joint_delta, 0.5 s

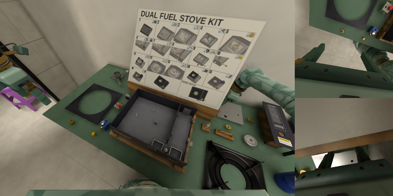R joints 70 51 -71 53 114 -86 -43, 566 -455 25, 9 19 -98, 91 -42 0, 61. L joints 86 79 -62 113 143 -133 63, 401 413 256, -1 0 -100, -34 -94 0, 110. Torso joints 314. Base. Head 0 50. Camera 153 0 545, 64 0 -76, 0 -100 0

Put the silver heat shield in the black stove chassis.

R523520503535513461536490 B500500500
